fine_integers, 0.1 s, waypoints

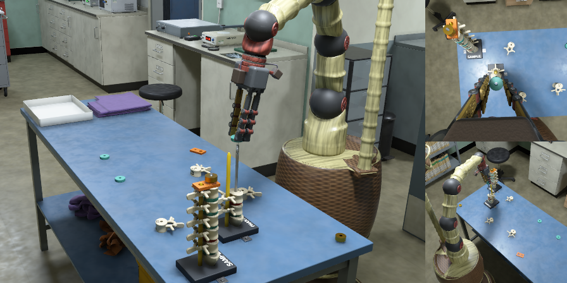R 507 402 300, 19 4 -98, 26 -97 1, 35. Base. Camera 923 1625 749, -25 -90 -35, -96 26 2
50732,40166,29979,-30821,-4046,-3117,3469,0,0,0

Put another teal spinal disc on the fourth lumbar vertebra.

50732,40166,28579,-30753,-4041,-3108,2333,43,47,-10
